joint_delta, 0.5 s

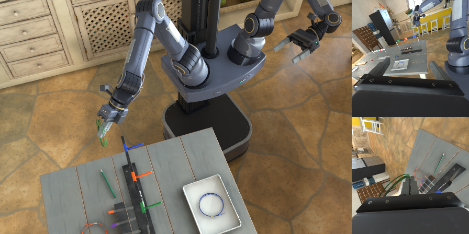R joints -25 -8 -67 88 126 -46 -45, 286 -695 337, 18 -68 -71, -24 67 -70, 1. L joints -5 1 -5 107 58 78 53, 371 68 414, 4 -97 -24, -92 6 -39, 110. Torso joints 486. Base. Camera 1099 -836 1668, -47 26 -84, 50 86 -1

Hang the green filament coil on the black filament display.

R483593658483434304390499 B500500500
